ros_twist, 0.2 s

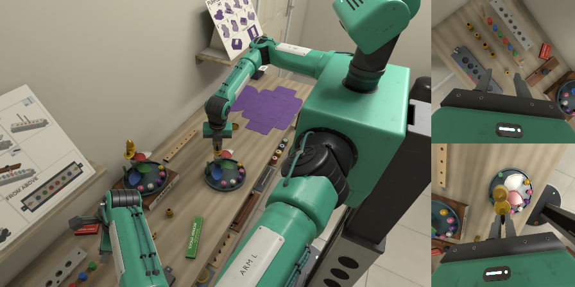R 469 -38 215, 4 -7 -100, -87 -49 0, 10. L 514 515 254, 33 27 -90, 65 -76 1, 51. Base. Camera 72 670 975, 37 -64 -67, -87 -49 0

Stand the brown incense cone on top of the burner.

right_twist: {linear: {x: 0.021, y: -0.038, z: -0.009}, angular: {x: 0.00, y: 0.00, z: 0.00}}
right_gripper: {position: 0.009}
left_twist: {linear: {x: 0.000, y: 0.000, z: 0.000}, angular: {x: 0.00, y: 0.00, z: 0.00}}
left_gripper: {position: 0.051}
cmd_vel: {linear: {x: 0.000, y: 0.000}, angular: {z: 0.00}}
